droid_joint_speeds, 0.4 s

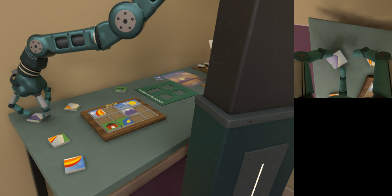R joints -67 34 45 9 -44 148, 307 481 16, 17 -10 -98, 1 -100 10, 56, tips 0 -36 142, 32 18 142, -31 18 142. Torso joints 811. Base. Camera -409 350 376, 85 -31 -42, -33 -94 4

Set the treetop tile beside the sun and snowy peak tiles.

[0.00, 0.03, -0.11, 0.01, 0.08, -0.02, 0.62, 0.000, 0.000, 0.000, 0.000, 0.000, 0.000, 0.000, 0.000, 0.000, 0.000, 0.000, 0.000, 0.000]
